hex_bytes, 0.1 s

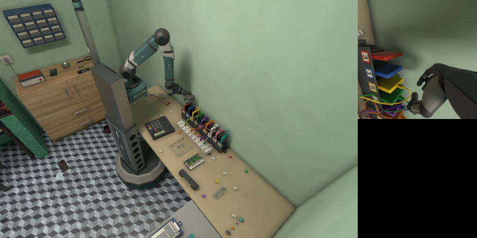R 117 1002 1131, 50 69 -52, 68 5 73, 11, tips 18 28 107, 18 66 108, 7 43 74. Base. Camera 1249, 1 73 69, 100 -1 0

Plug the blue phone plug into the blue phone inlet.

89F79974A8629017C7E21800800800800800800800800800800800800
